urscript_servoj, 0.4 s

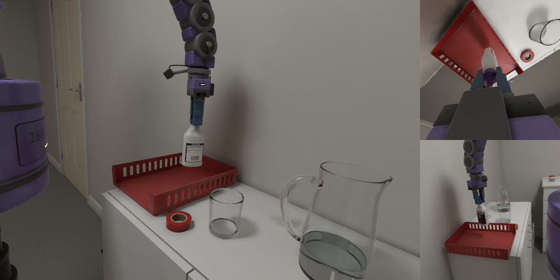R joints -12 15 6 23 -12 15 13, 561 63 1033, 0 -1 -100, 0 -100 1, 29. Torso joints 213. Camera 400 -610 1134, 29 93 -23, 96 -28 8
servoj([-0.2098, 0.2620, 0.1002, 0.3967, -0.2160, 0.2548, 0.2260])
rq_move(178)
set_torso([0.213])

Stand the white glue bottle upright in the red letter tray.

servoj([-0.2689, 0.2805, 0.0639, 0.4303, -0.1620, 0.1931, 0.3133])
rq_move(188)
